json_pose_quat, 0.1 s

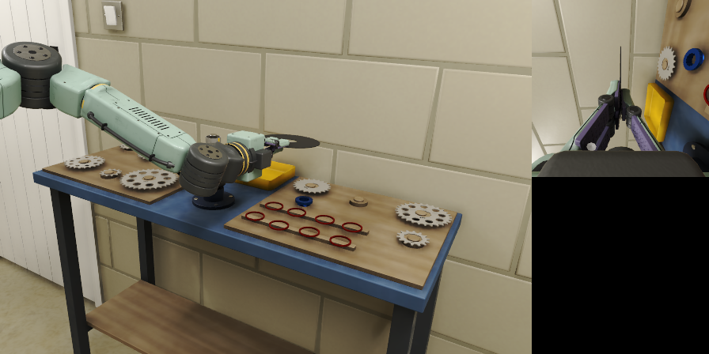R 884 -274 157, 100 -1 -7, -7 0 -100, 0. Base. Camera 83 -711 424, 81 47 -35, 51 -86 3
{"arm": {"position": [0.884, -0.274, 0.157], "rotation": [0.482, -0.514, 0.518, -0.485], "gripper": 0.000}, "base": [0.000, 0.000, 0.000]}

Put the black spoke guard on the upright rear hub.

{"arm": {"position": [0.860, -0.229, 0.166], "rotation": [0.494, -0.507, 0.506, -0.493]}}
